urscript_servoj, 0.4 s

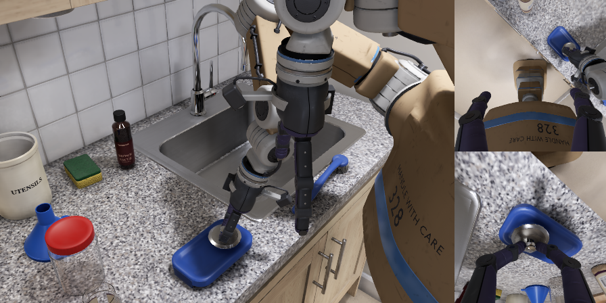R joints 121 19 -119 133 -68 -7 122, 357 -204 226, 32 -7 -95, 22 97 0, 13, tips 0 -15 145, 0 15 146. L joints 164 -14 -120 78 -41 78 -70, 283 -14 496, 0 0 -100, 0 -100 0, 126, tips 0 75 146, 0 -74 147. Torso joints 515. Camera 390 399 832, -5 -82 -57, -100 5 1
servoj([2.1098, 0.3291, -2.0795, 2.3130, -1.1839, -0.1293, 2.1241]) # right
rq_move(229) # right
set_thumb([0.000, -0.015, 0.145]) # right
set_index([0.000, 0.015, 0.146]) # right
servoj([2.8680, -0.2488, -2.0972, 1.3667, -0.7144, 1.3692, -1.2173]) # left
rq_move(0) # left
set_thumb([0.000, 0.075, 0.146]) # left
set_index([0.000, -0.074, 0.147]) # left
set_torso([0.515])

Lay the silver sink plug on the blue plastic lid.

servoj([2.0874, 0.3230, -2.0896, 2.3056, -1.1816, -0.1535, 2.1239]) # right
rq_move(254) # right
set_thumb([0.000, 0.008, 0.134]) # right
set_index([0.000, -0.019, 0.126]) # right
